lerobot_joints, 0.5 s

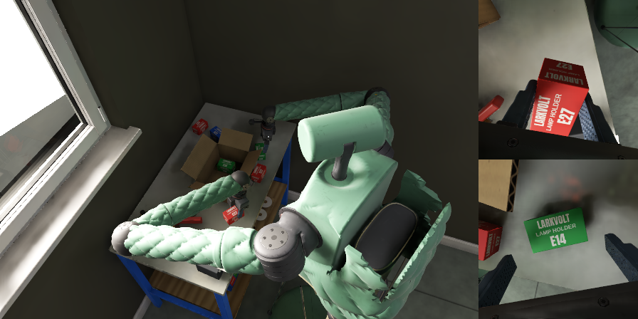R joints 39 63 -60 108 65 -70 -5, 680 -393 97, 12 12 -99, 71 -70 0, 110. L joints 74 30 -108 126 62 -88 -2, 487 31 133, 4 16 -99, -97 24 0, 49. Torso joints 908. Base. Camera -194 612 1597, 46 -43 -77, -74 -67 -7
{"right_j1.pos": 38.6, "right_j2.pos": 63.4, "right_j3.pos": -59.9, "right_j4.pos": 108.1, "right_j5.pos": 65.2, "right_j6.pos": -70.2, "right_j7.pos": -4.8, "right_grip.pos": 100, "left_j1.pos": 73.7, "left_j2.pos": 29.9, "left_j3.pos": -108.0, "left_j4.pos": 126.3, "left_j5.pos": 61.7, "left_j6.pos": -88.1, "left_j7.pos": -2.2, "left_grip.pos": 44, "t1.pos": 908.3, "forward.pos": 0.0, "left.pos": 0.0, "turn_left.pos": 0.0}

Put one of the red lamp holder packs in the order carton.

{"right_j1.pos": 38.7, "right_j2.pos": 63.4, "right_j3.pos": -59.9, "right_j4.pos": 108.1, "right_j5.pos": 65.2, "right_j6.pos": -70.3, "right_j7.pos": -4.9, "right_grip.pos": 100, "left_j1.pos": 78.7, "left_j2.pos": 27.3, "left_j3.pos": -99.1, "left_j4.pos": 122.3, "left_j5.pos": 74.3, "left_j6.pos": -93.6, "left_j7.pos": 5.7, "left_grip.pos": 41, "t1.pos": 907.0, "forward.pos": 0.0, "left.pos": 0.1, "turn_left.pos": 0.0}
